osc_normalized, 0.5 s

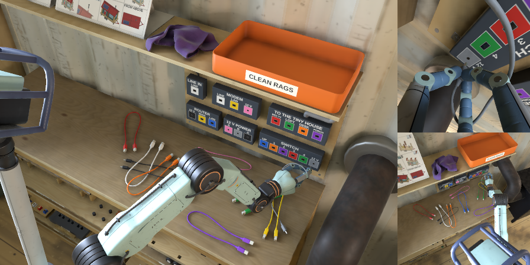R 696 -357 141, 90 -43 -6, 14 16 98, 4, tips 0 -12 147, 4 2 143, -8 10 147. Base. Camera -347 -514 1298, 61 37 -70, 51 -86 0

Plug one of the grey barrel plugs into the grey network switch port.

[0.072, -0.007, 0.005, 0.007, -0.019, 0.034, 1.00, 0.000, 0.000, 0.000, 0.000, 0.000, 0.000, 0.000, 0.000, 0.000, 0.000, 0.000, 0.000]
